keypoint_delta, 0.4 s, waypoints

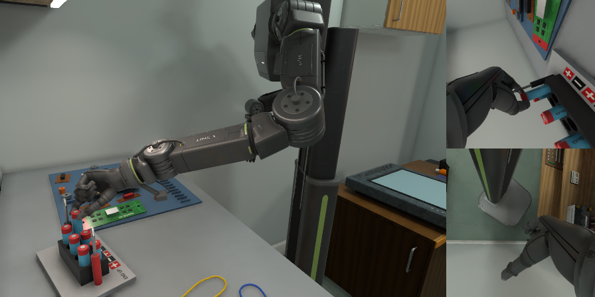R 147 421 1275, 2 80 60, -6 60 -80, 81, tips 13 -10 103, 18 89 104, 3 90 105, -11 90 102, -24 88 86. L -283 323 543, -51 51 -69, 81 1 -59, 6, tips 13 -27 104, 13 -52 105, 5 -38 52, -8 -36 47, -18 -35 43. Base. Camera 1285, 1 31 95, 100 -3 0

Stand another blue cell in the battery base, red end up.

R500500500500500500500500500t500500500 L500513500495500504504500498t500499499i500501500m500500500r500500500l500500500 B500500500
